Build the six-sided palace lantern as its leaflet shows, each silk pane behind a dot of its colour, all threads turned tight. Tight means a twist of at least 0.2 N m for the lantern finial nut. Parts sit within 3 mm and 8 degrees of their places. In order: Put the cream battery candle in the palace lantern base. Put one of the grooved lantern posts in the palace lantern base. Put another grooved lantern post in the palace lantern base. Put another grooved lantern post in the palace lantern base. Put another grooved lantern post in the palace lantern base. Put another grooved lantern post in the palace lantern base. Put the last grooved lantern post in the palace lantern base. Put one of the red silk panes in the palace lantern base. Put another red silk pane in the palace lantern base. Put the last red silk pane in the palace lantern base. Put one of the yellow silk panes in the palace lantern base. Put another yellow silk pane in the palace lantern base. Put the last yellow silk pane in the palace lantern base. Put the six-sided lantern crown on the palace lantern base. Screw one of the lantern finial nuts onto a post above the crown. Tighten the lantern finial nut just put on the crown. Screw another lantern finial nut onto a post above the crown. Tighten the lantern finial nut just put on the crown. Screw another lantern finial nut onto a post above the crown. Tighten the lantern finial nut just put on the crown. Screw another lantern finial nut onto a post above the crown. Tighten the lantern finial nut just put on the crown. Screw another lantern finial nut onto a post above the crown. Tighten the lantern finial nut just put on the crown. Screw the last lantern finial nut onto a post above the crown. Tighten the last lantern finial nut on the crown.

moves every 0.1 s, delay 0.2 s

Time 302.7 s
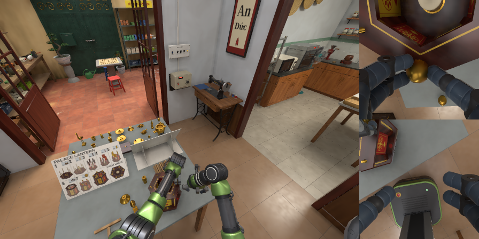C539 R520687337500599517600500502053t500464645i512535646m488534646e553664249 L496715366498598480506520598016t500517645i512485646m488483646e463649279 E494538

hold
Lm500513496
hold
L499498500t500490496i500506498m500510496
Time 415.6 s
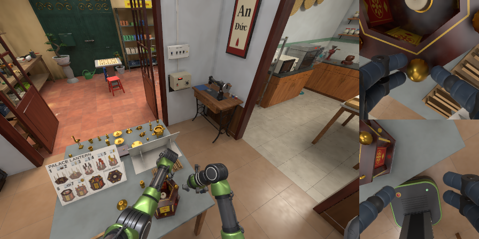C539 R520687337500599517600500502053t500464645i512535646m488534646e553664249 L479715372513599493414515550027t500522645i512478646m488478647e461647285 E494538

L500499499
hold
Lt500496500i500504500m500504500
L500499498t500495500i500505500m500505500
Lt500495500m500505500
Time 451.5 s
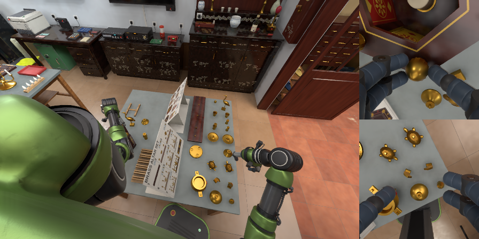C553 R579669309510599514584500445053t500464645i512535646m488534646e559658224 L394709395517598488422521559022t500519646i512479647m488480647e435643313 E528553

L500499497500428500500m500498500
L501499496499428500500
L502498497499427500500
L502499496499427500500
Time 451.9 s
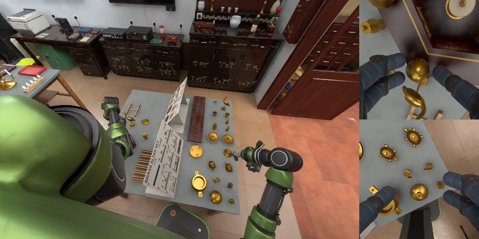C553 R579669309510599514584500445053t500464645i512535646m488534646e559658224 L394710394521598505404522482030t500524646i512477647m488477646e435641316 E528553

L502498497500428500500
L502499497499428499500
L503498499500428499500
L503498499499428499500
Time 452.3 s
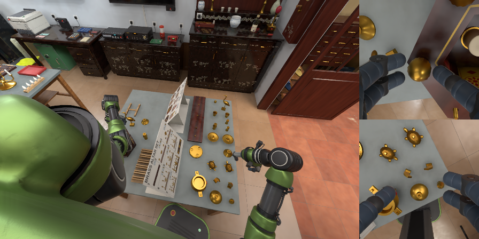C553 R579669309510599514584500445053t500464645i512535646m488534646e559658224 L394710394510598519453522415030t500524646i512477647m488477646e433638320 E528553

L503499499499428499500
L502498499500428499500
L502499499500427499500
L501499500500427499500
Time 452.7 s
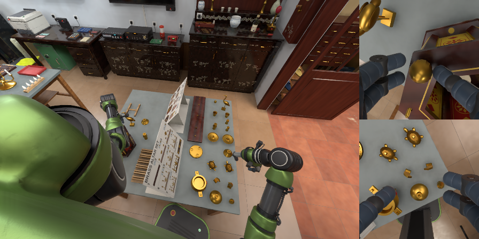C553 R579669309510599514584500445053t500464645i512535646m488534646e559658224 L395709394490598519545522413030t500524646i512477647m488477646e430635322 E528553

L501498501500427499500
L500498501500428499500
L500499500501428499500
L500499500501428499500
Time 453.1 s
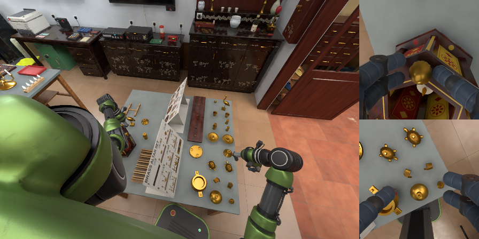C553 R579669309510599514584500445053t500464645i512535646m488534646e559658224 L395709395480598507593522469030t500524646i512477647m488477646e429636320 E528553

L500499500501427499500
L500498500501428499500
L499499499500428500500
L499499499500428500500
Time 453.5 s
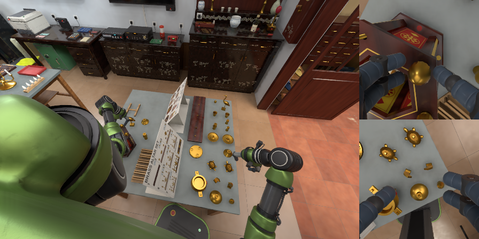C553 R579669309510599514584500445053t500464645i512535646m488534646e559658224 L395709395483598487577521560030t500524646i512477647m488477646e431640315 E528553

L498499499501428500500
L498499499501432500500
L499499499501452500500
L500498500501475501500
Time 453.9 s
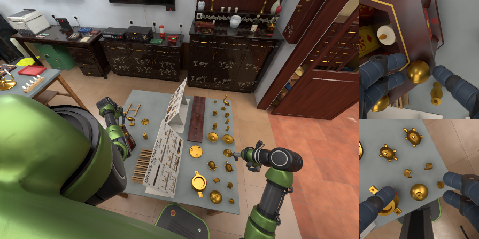C553 R579669309510599514584500445053t500464645i512535646m488534646e559658224 L394709395497598479514522597030t500524646i512477647m488477646e433642313 E528553

hold
hold
hold
hold
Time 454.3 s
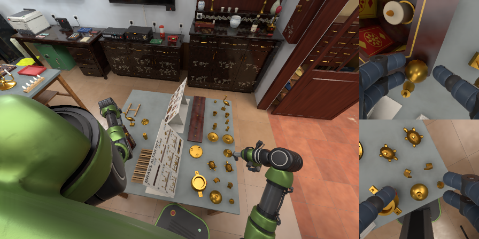C553 R579669309510599514584500445053t500464645i512535646m488534646e559658224 L394709395506598480473520594030t500524646i512477647m488477646e434643312 E528553

hold
L501499498
L501499497
hold
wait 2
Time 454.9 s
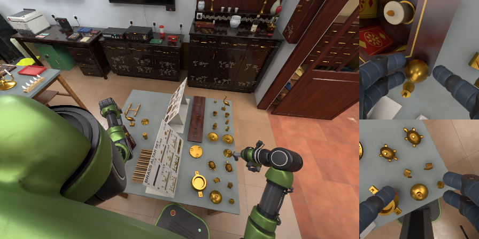C553 R579669309510599514584500445053t500464645i512535646m488534646e559658224 L394709395505598480473520594030t500524646i512477647m488477646e434643312 E528553

L501499499500502499500t500495500i500504500m500504500
L501499499500504499500t500494500i500505500
L501499499500509499500t500494500i500505500m500504500
L501499499500515500500t500494500i500505500m500504500
L502498499500526500500t500499500i500505500m500504500
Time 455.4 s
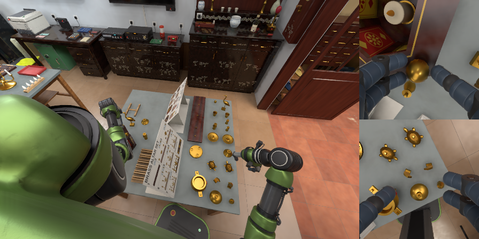C553 R579669309510599514584500445053t500464645i512535646m488534646e559658224 L394709395506598480475521595024t500521646i512480647m488479646e434643312 E528553

L502498499500537500500i500502500m500499500
L502498498500551500500t500493497i500504498m500503499
L502499498501561500500t500487495i500507497m500506498
L503499498501567500500t500483493i500509496m500511496
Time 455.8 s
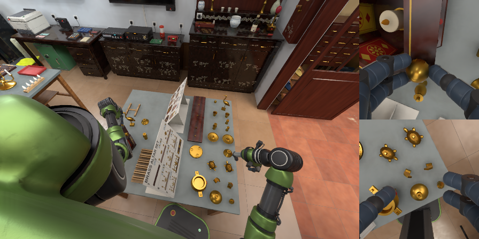C553 R579669309510599514584500445053t500464645i512535646m488534646e559658224 L395709395500598479502521598020t500519646i512483647m488482647e434643312 E528553

L503499497501570500500i500508497
L503498496500570499500t500485494
L502498496500570499500
L501498496500570499500
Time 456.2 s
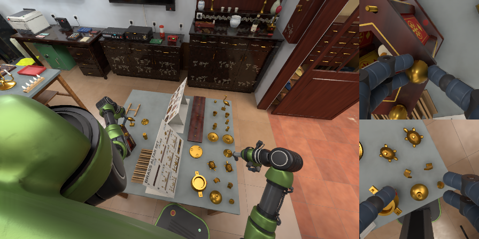C553 R579669309510599514584500445053t500464645i512535646m488534646e559658223 L395710394483598487576521562016t500517645i512485646m488482646e431640315 E528553

L500498495500571500500i500507498
L499498495500571500500
L499498496500570500500
L498498496499570501500
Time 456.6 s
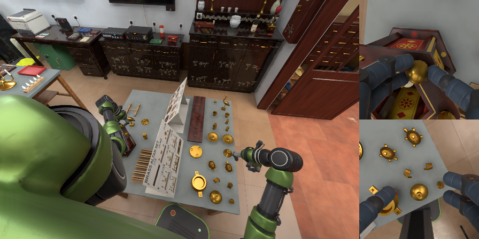C553 R579669309510599514584500445053t500464645i512535646m488534646e559658223 L395710394480598504596521484016t500517645i512485646m488482646e429637319 E528553

L497498496499570501500
L496498497500570501500
L496498498500570501500
L496498498500570501500
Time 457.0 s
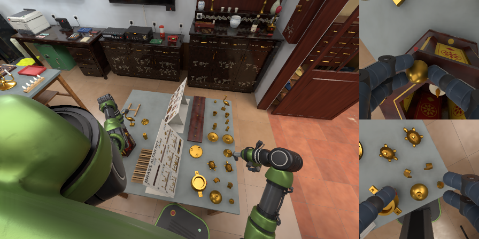C553 R579669309510599514584500445053t500464645i512535646m488534646e559658224 L395710394488598517560521423016t500517645i512485646m488482646e429635321 E528553

L496498499500571502500
L496498500500571502500
L496498501501571502500
L497498501501571502500
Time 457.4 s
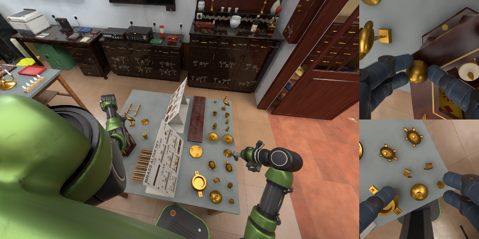C553 R579669309510599514584500445053t500464645i512535646m488534646e559658224 L395710393506598521483522404016t500517645i512485646m488482646e431636322 E528553

L497498502502571502500
L498498502502571502500
L499498503502570501500
L500498503502570501500
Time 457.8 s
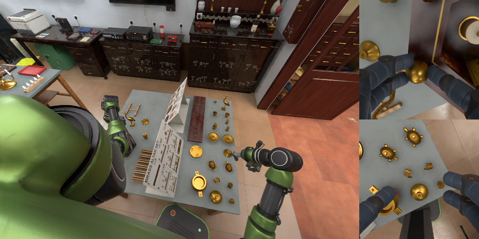C553 R579669309510599514584500445053t500464645i512535646m488534646e559658224 L394710393520597510416522450016t500517645i512485646m488482646e434639318 E528553

L500498503502570501500
L501498502502571501500
L501498502502567501500
L501498501502547501500
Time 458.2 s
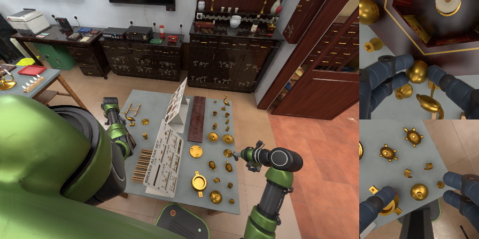C553 R580669309510599514584500445053t500464645i512535646m488534646e560658224 L394710394522597492407523530016t500517645i512485646m488482646e435642315 E528553

L500498500502524501500
Lt500486495m500512496
L500498499t500491497i500504499m500509497
hold
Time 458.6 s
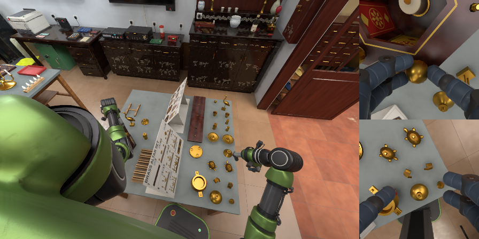C553 R579669309510599514584500445053t500464645i512535646m488534646e559658223 L394710394512598482442521579016t500516645i512485646m488481646e435643312 E528553

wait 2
L500498499
hold
Li500505498m500511496
Lt500490497
hold
Li500506498
Lm500512496
Lt500495498i500503499m500506498
L501498499501497500500t500501500i500501500m500501500
L501498499501490500500t500502500i500498500m500499500
L501498499500480500500t500503500i500497500m500498500
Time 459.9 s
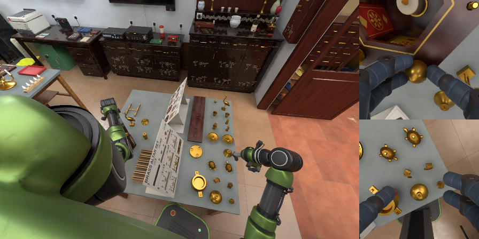C553 R579669309510599514584500445053t500464645i512535646m488534646e559658224 L394710395512598483442521579017t500516645i512484646m488480647e435643312 E528553

L501498498500465500500t500503500i500496500m500497500
L500499497500448499500t500505500i500494500m500495500
L500499496500436500500t500505500i500495500m500498500
L499499496499430500500i500497500
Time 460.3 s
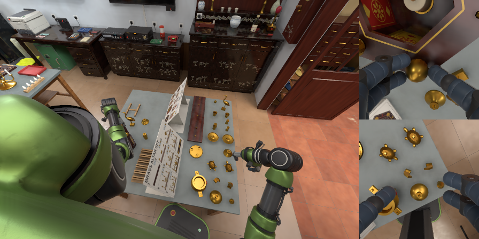C553 R579669309510599514584500445053t500464645i512535646m488534646e559658224 L394709395517598488422521559024t500520645i512481647m488477647e435643313 E528553

L500499496499428500500m500501500
L500499496499427500500
L501499497499427500500
L502498497499428500500
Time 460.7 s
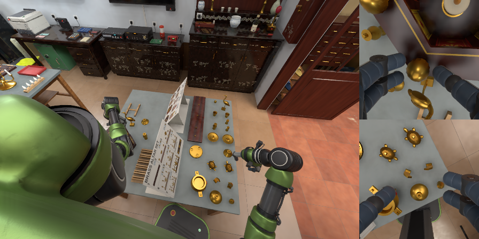C553 R579669309510599514584500445053t500464645i512535646m488534646e559658224 L394710394522598504404522482031t500524645i512477647m488476647e434640317 E528553

L503498497499428500500
L503498497499428500500
L502499498499428500500
L502499499499428500500
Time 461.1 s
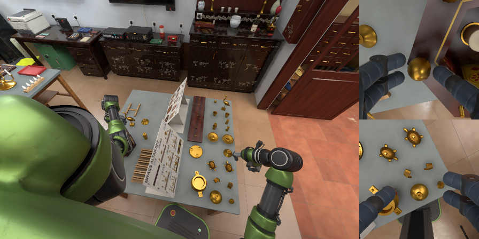C553 R579669309510599514584500445053t500464645i512535646m488534646e559658224 L394709394513598518444522420031t500524645i512477647m488476647e433638320 E528553

L502499499499428499500
L502498499500428499500
L502498499500428499500
L502499499500428499500
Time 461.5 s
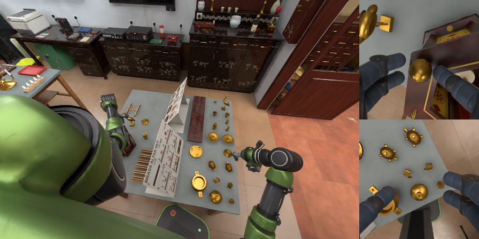C553 R579669309510599514584500445053t500464645i512535646m488534646e559658224 L395709394492598520535521409031t500524645i512477647m488476647e430635322 E528553

L502499500500427499500
L501498500500427499500
L500498501500427499500
L500499500500428499500
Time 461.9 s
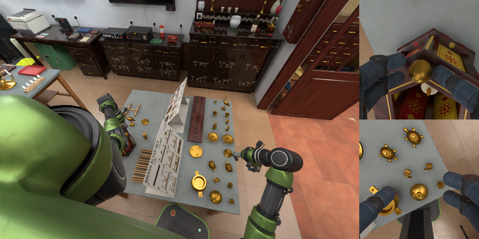C553 R579669309510599514584500445053t500464645i512535646m488534646e559658224 L395710394481598509588521458031t500524645i512477647m488476647e429636320 E528553

L500499500500428499500
L499498500501428500500
L499499500501428500500
L499499500501428500500
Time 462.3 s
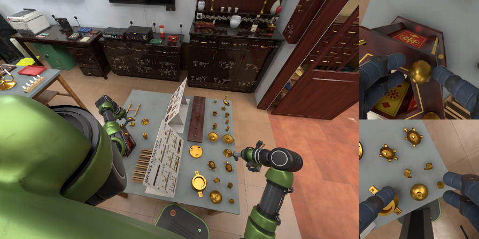C553 R579669309510599514584500445053t500464645i512535646m488534646e559658224 L395709395482598488584521550031t500524645i512477647m488476647e431640316 E528553

L499499499501428500500
L498498499501428500500
L499499499501441500500
L499499500501464500500
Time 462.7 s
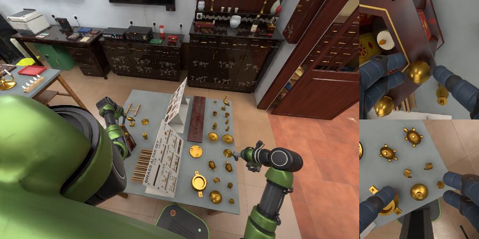C553 R579669309510599514584500445053t500464645i512535646m488534646e559658224 L394709395495598479525521594031t500524645i512477647m488476647e433642313 E528553

hold
hold
L501498498
hold
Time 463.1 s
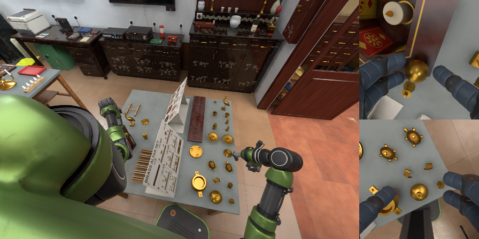C553 R579669309510599514584500445053t500464645i512535646m488534646e559658224 L394709395506598481474520594031t500524645i512477647m488476647e434643312 E528553

hold
L501499498500502500500t500495500i500505500m500506500
L502499497499504501500
L502499498499509501500t500495500i500505500m500506500
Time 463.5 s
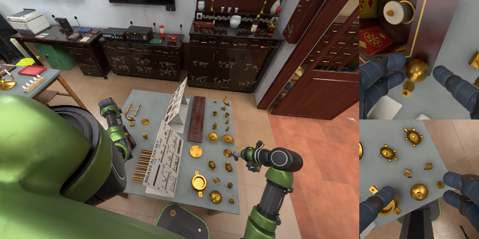C553 R579669309510599514584500445053t500464645i512535646m488534646e559658224 L394709395506598481474520594030t500524645i512477647m488477647e434643312 E528553

L502499498500515500500t500495500i500505500m500506500
L502499499500526500500t500498500i500505500m500506500
L502499499500537500500t500501500i500505500m500501499
L502499498500551500500t500498500i500501500m500503499
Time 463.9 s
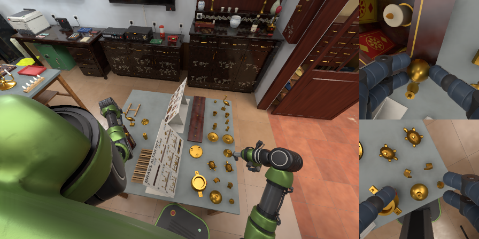C553 R579669309510599514584500445053t500464645i512535646m488534646e559658224 L394709395503598479486521597019t500519646i512483647m488483647e434643312 E528553

L503500498500561499500t500492497i500504498m500506497
L503499498500567499500t500486495i500507497m500510497
L502499498500570499500t500483493i500510496m500511496
L502499497501570499500
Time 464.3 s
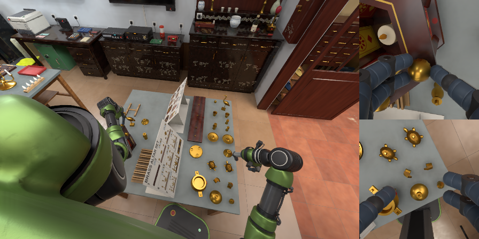C553 R579669309510599514584500445053t500464645i512535646m488534646e559658224 L395709395492598480535522591018t500520646i512485647m488484647e433642313 E528553

L502498497501570499500t500485494
L501498496500570500500t500486495
L501498496500570500500i500510496
L500499496499570500500
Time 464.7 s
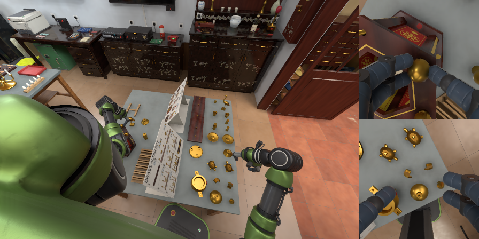C553 R579669309510599514584500445053t500464645i512535646m488534646e559658223 L395710394480598493592521534016t500518645i512485647m488485646e430639316 E528553

L500498496499570500500
L499498496499570500500
L499498497500570500500
L498498497499570500500
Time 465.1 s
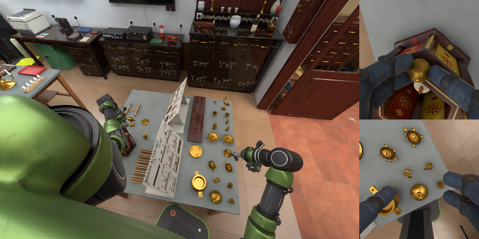C553 R579669309510599514584500445053t500464645i512535646m488534646e559658223 L395710394482598512581522445016t500518645i512485646m488485646e430636321 E528553

L498498497499570500500
L498498498499570500500
L498499498500571500500
L497499498500571500500
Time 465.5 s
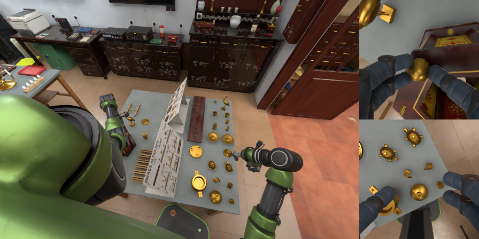C553 R579669309510599514584500445053t500464645i512535646m488534646e559658224 L395710393497598521513521403016t500518645i512485646m488485646e431636322 E528553

L497498499500571501500
L498498499500570501500
L498499500500570501500
L498499500500570501500
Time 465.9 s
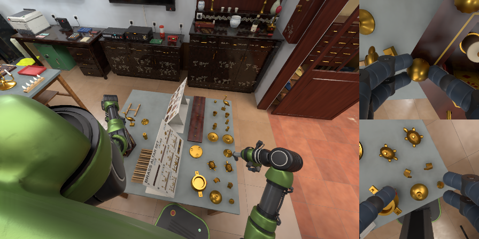C553 R579669309510599514584500445053t500464645i512535646m488534646e559658224 L394710393514598515435521427016t500517645i512484647m488484647e433638319 E528553

L499499500501570501500
L499498500501570500500i500512495
L500499500501570500500
L500499500501570500500
